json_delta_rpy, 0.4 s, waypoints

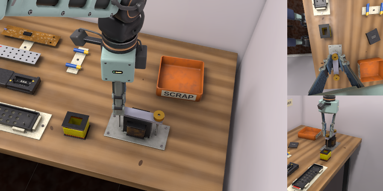R 528 -84 104, -1 0 -100, 93 38 -1, 23. Camera 117 -292 727, 57 21 -79, 41 -91 6

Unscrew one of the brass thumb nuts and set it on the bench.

{"arm": {"position": {"x": -0.4, "y": -0.3, "z": -0.2}, "rotation": {"roll": 0.5, "pitch": -0.5, "yaw": 52.8}, "grip": 0.14}}
